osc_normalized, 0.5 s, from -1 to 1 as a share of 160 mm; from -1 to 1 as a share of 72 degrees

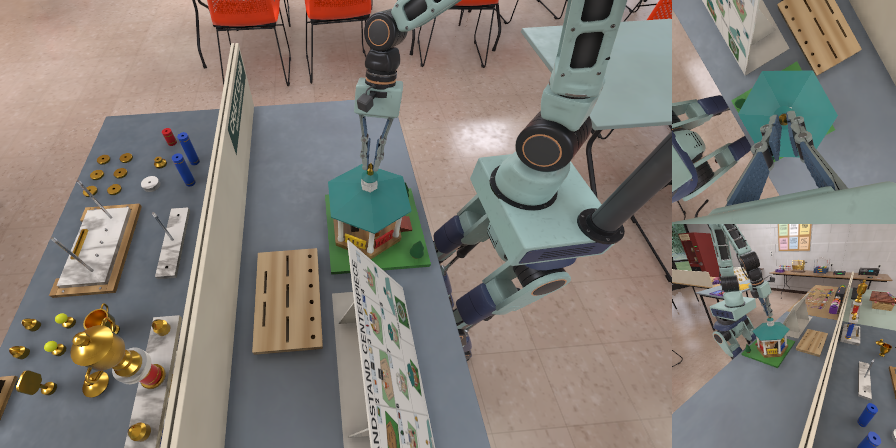R 371 -104 1048, 10 26 -96, 95 -31 1, 12. Base. Camera 522 497 1659, -6 -57 -82, -99 13 -2

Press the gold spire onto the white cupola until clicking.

[0.000, 0.000, 0.082, 0.000, 0.000, 0.000, 1.00, 0.000, 0.000, 0.000]
